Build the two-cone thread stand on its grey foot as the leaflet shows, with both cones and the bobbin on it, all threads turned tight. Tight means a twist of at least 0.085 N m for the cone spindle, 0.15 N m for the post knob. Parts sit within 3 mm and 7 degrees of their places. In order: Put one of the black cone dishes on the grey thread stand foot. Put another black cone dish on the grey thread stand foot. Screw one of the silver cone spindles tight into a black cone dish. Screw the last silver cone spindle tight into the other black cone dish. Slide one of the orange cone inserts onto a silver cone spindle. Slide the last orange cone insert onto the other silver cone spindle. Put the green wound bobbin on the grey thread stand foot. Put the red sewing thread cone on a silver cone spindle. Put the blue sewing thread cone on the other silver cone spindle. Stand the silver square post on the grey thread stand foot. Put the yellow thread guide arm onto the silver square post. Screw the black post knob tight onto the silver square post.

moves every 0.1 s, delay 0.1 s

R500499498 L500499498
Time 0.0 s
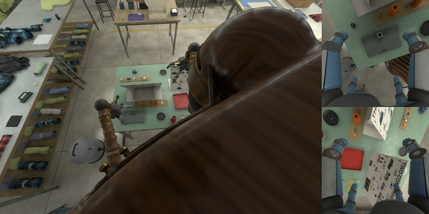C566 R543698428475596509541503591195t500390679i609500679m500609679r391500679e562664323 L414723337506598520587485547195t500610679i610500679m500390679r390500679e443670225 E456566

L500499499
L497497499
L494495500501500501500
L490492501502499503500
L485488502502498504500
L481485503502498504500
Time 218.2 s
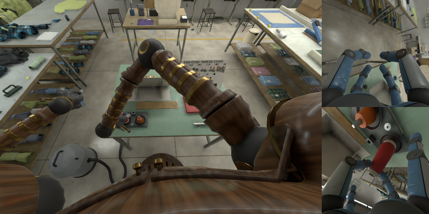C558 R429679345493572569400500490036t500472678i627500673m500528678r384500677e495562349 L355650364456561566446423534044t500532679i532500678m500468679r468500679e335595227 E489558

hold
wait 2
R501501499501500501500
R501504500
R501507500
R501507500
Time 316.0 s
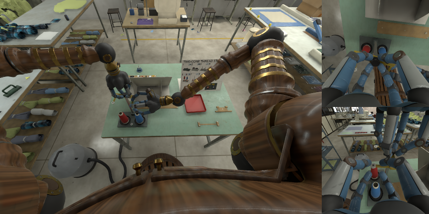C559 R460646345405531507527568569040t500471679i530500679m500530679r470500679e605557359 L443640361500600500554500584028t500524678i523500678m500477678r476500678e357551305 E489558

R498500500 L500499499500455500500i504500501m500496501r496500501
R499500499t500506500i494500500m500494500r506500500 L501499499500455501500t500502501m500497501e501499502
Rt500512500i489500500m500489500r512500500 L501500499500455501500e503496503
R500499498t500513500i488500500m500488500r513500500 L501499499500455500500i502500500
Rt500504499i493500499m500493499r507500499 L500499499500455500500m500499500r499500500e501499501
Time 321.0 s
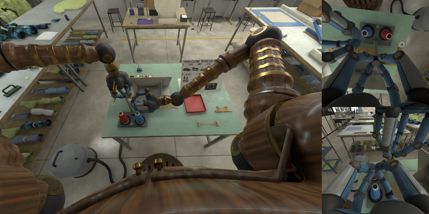C559 R459645345405531508528567568007t500487676i514499675m499513675r486502676e603557360 L443640361500600499425500433023t500523677i520500676m501481676r479500677e358545306 E489558

L499498500500545500500e501505502
L499498500501545500500t500488493i489502494r513505492
L499498500501545500500e502503502
Rt499507496r513494492 L499498500500545500500
L499498500501545500500i488505493m500507497r513502493e502503502
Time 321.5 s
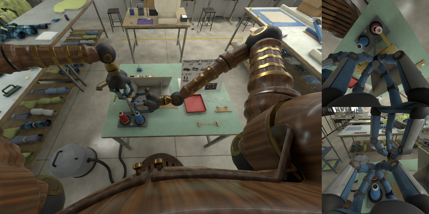C559 R459645345405531508528567568007t500487676i514499675m499513675r486502676e603557360 L443640361500600499401500515022t500522676i521498676m499480676r479501676e358548306 E489558

L499498500501545500500
R501500497 L499498500501545500500i488507493m502507496e502503502
L499498500501545500500
L499498500501545501500i488508494m504508496r514499493
L500498500500545501500e502503503
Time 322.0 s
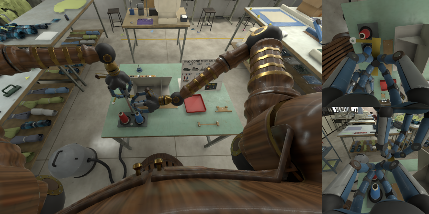C559 R459645345405531508528567568007t500486676i513499675m499513675r486501676e603557360 L443640361500600500449500586022t500520676i520498675m496479676r478503677e357550305 E489558

L500498500500545500500i489509494m507509496r514497492
L500498500501546500500e501501501
L500498499501546500500t500491495i489510493m509510495r514495492
L500499499500546500500i487506493m511512494r513493493e500504501
L500499499500546500500t500496498i490504494m511511494r510491494
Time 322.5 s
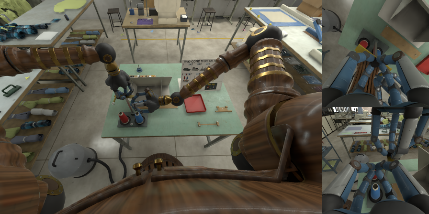C559 R459645345405531508528568568007t500487676i513499675m499513675r486501676e603557360 L443640361500600500534500594022t500517674i518505675m496476678r480505676e357551305 E489558

L500498499500545500500t500498500i494499497m510511495r508490496e499503500
L499499499500531500500t500499499i492496496m512515492r507490496
Rt499507495m505490494r514493491 L499499499500513500500t500498499i491497496m508520489r509488495
Rt499507496 Li491498495m509520489r509486494
Li490498495m509518491r509485495
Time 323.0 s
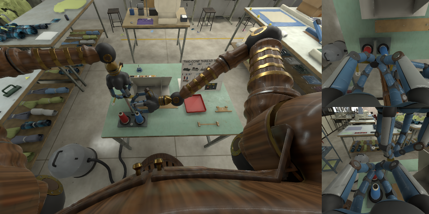C559 R459645345405531508527567568007t500486676i513499675m499513675r486501676e603557360 L443640361500600499572500569023t500517674i518504675m498474679r482506675e357552306 E489558

L500499499r509484495
Li490498494m509518490
Lt500499500m509519490
Rt499508495 Li489498494r508484495
Rt499508495 Li489497494m510520489
Rt499508495 Li494499497m504510495r504496498
Rt499507495 Lt500500499i500501500m500501500r500501500
Rt499507496 L498499499501501500500t500501500i501500500m500499500r499500500
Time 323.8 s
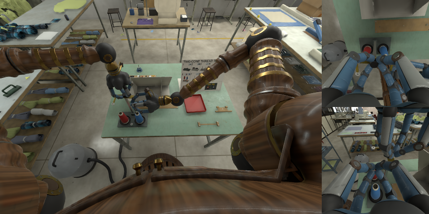C559 R459645345405531508528567568007t500487676i513499675m499513675r486501676e603557360 L443640361500600500572500569024t500517674i518503675m497473679r482507675e357552306 E489558

Rt499507496 Lt500502500i502500500m501498500r498499500
Rt499507496 Lt500502500i502500500
Rt499507496r514492491 Lt500502500
Rt499507496i490506494 Lm501500499r500498499
Rt499507496 L501499498
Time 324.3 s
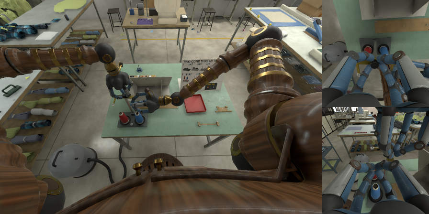C559 R459645345405531508528567569006t500487676i513499675m499513675r486501676e603557360 L443640362500600500572500569030t500519674i521503675m498470679r479507676e356552305 E489558

Rt499507496 Lm501501499r500498499
Rt499507496
Rt499505497i492504496m504493496r511496494 L500498499
Rt500502499i497501499m501498499r504498498 L500494499r501498500
R501499499499500500500t500499500i501500500m500501500r499500500 L500488499m501502500
Rt500499500i501500500m500501500r499499500 L501479498
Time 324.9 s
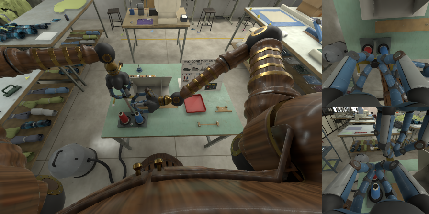C559 R459645345405531508528568568008t500486676i514498676m499514675r485502676e604557360 L442638361500600500572500569030t500519674i521503675m499469679r478505675e356550305 E489558

Rt500498500i502501500m501502500r498499500 L501473499t500502501i501499501r499500501
R504498498t500498500i503501500m501502500r498499500 L501472499t500505503i504498502r495498502e503485500
R509496498501500500500t500493501i507501501m501507501r494499500 L500474499t500507504i506498503r494497503e503486500
R515494498t500489502i511501502m501511502r489498501 L501480499t500506503i506498503r494497503e502490500
R520493497t500489502i511501503m501511503r489498502 L501486499t500504502r496498502
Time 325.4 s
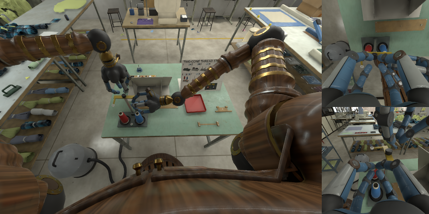C559 R462644345405531508528567569018t500481676i519499676m499518676r480501677e608556358 L443625361500600501572500569034t500525677i525501677m499471679r475502677e356543303 E489558

R519494497m500509503r492499502 L500491499t500503501i503499501
R515495498t500496501i505501501 L500494499
R510496498m500503501 Lr499499500
R506497498 L500499499
Ri501500501
